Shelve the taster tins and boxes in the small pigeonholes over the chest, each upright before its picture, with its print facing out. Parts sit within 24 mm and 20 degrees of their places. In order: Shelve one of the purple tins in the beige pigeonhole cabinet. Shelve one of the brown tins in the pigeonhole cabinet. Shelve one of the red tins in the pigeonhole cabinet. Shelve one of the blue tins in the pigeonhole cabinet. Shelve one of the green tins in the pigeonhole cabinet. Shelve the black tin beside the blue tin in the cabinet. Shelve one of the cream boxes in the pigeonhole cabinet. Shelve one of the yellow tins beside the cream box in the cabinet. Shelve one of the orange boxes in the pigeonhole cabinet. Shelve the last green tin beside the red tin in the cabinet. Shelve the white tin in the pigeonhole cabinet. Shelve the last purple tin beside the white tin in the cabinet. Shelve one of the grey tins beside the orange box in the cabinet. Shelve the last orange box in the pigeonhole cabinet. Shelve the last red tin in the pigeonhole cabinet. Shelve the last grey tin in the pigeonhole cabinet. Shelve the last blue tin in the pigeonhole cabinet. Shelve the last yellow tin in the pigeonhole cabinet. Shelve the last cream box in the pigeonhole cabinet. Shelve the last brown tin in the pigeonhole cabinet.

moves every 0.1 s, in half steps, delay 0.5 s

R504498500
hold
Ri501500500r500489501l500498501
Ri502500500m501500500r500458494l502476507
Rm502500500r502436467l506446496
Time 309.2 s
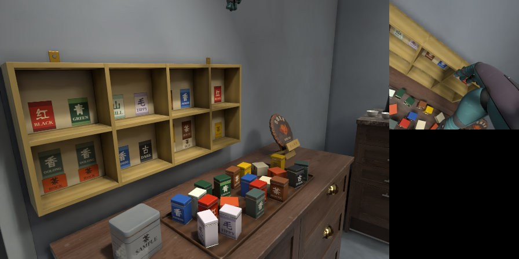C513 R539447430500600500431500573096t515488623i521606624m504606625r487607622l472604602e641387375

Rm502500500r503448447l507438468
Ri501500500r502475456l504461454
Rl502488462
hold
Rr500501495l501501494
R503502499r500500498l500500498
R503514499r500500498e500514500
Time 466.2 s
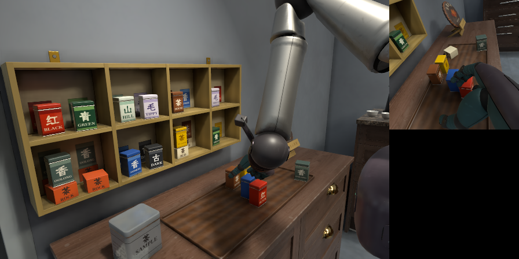C513 R536571415452568555576500565065t515507624i524587626m507586625r490541566l479539559e560457390

R509552520501500498500
R500536512
R498520503
hold
hold
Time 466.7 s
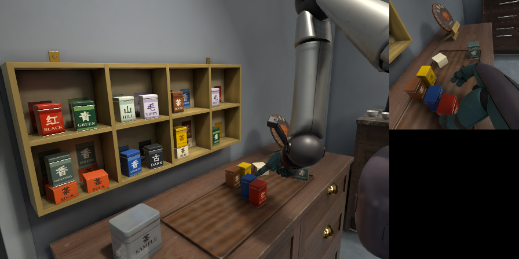C513 R555575423451568555575501566065t515507624i524587626m507586625r490541566l479539559e573458396

hold
hold
hold
hold
hold
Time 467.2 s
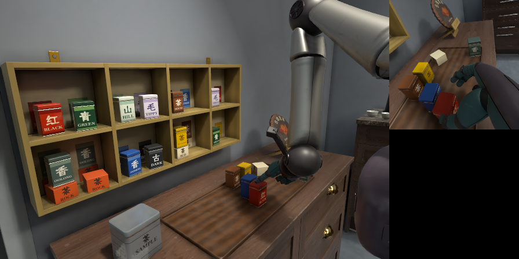C513 R556581425452568555575500566065t515507624i524587626m507586625r490541566l479539559e572465400

R498498499
hold
hold
R501500498
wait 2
R499506502
R494512506
R488526511e496526514
R486536515500498500500e494536517
R487542513e493544519
R491544511t500506500i500495500m500494500e493544519
R494538506t500512500i500489500m500488500
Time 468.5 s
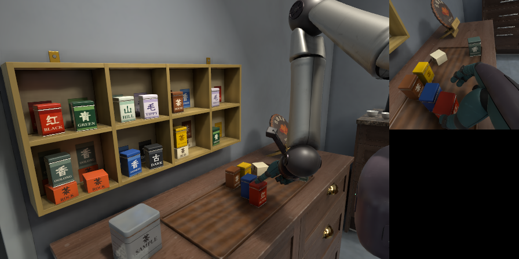C513 R555581425452568555575500566065t515507624i524587626m507586625r490541566l479539559e572466400

R498530503i500489500
R499518502t500502500i500499500m500499500
Rt500506499i499500499m500498499r500500499l500501499
Rt500513498i499497499m499495498r500500497l501500497
R501500498t500515498i499494499m499493498
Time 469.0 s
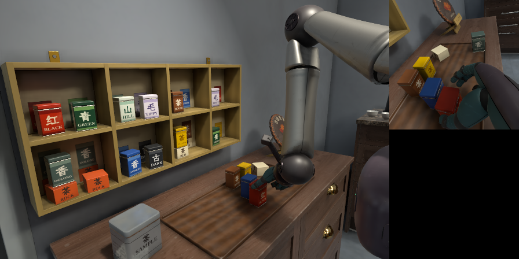C513 R553588428451568555574500567063t515508625i524586626m507586625r490541566l479539559e571473403

Rt500516497i500491499m499491498r500500497l501501497
Rr500500497l501500497
Rm500491498
R501498498t500515498r500500497l500500498
R501490498
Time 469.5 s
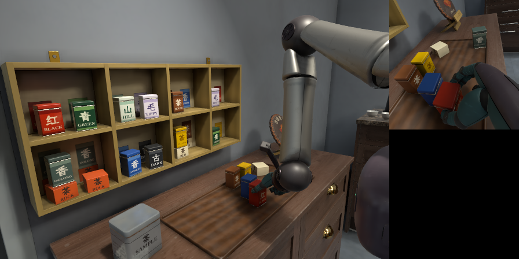C513 R552592428451568555574500567048t516516624i523579625m507579625r490541565l479539558e570477405

R501476498
R501448498r500501497l500501498
R504422500
R512402503
R521388508500502500500
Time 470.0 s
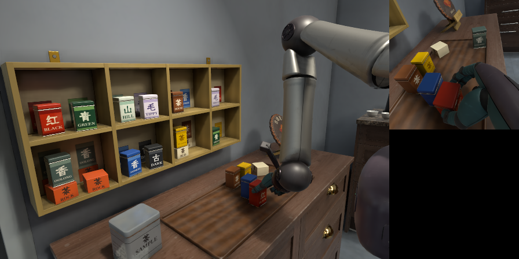C513 R552592428451568555574500567047t515516624i524578625m506578625r490541560l480539554e570477405

R532378520i499493499r499501499l500501499
R542368534499504502500
R546358555500506500500
R540352571500506500500
R526352590500506500500
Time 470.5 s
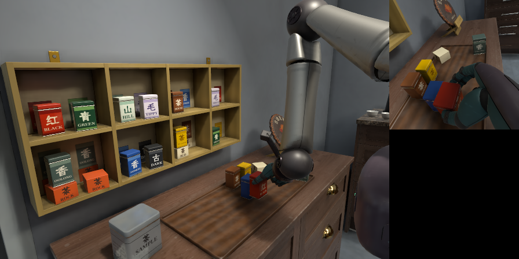C513 R553582429451568555574500567047t515516624i524578625m506578625r490541557l479540552e572466400

R512356605500506500500
R494364617500506500500
R482374626500506500500
R470384633e486488474
R460392638502504501500t502516498r500501500e480502502
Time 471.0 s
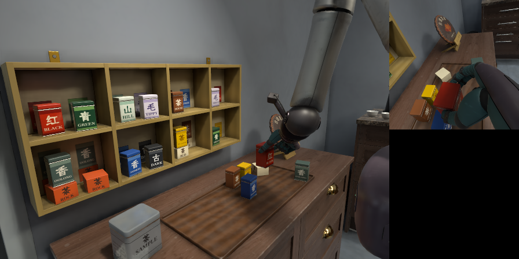C513 R560557436453568556576500565047t515516624i523578625m506578625r490542556l478541551e583439380

R454402639502504501500e478514524
R450412634e479524541
R453428619500504500500
R460442597
R469460571
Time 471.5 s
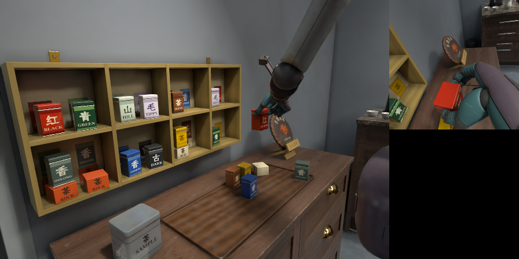C513 R559531459455569557579500561047t515516624i523578625m506578625r490542556l478541551e584428363

R480472547
R488484526
hold
hold
hold
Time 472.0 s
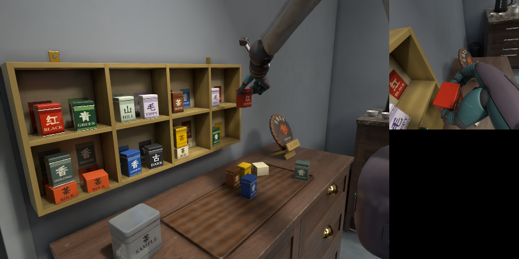C513 R551516483456568558580500560047t515516624i523578625m506578625r490543556l478541551e581432370

hold
R497500505
R491502514
R478504531
R467506548
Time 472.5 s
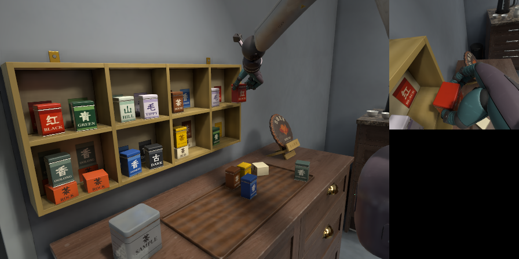C513 R547511492457569559581500559047t515516624i523578625m506578625r490543556l478541551e580434374

R459508557
R458508559
R462508552502502501500
R469506542
R478506527
R489506514t500512498i500495499m500494499
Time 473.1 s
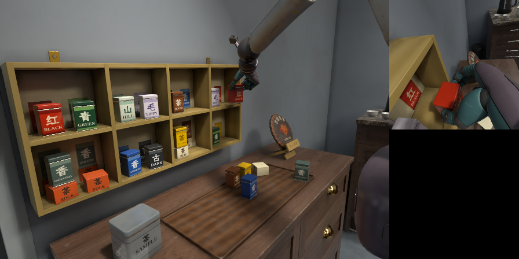C513 R544512497457569559581500559047t515516624i523578625m506578625r490543556l478541551e579437377

R497508505t500504500i500498500m500498500
R500508500t500499500i500501500m500501500
Rt500497500i500503500m500503500
Rt500496500i500505500m500505500
hold
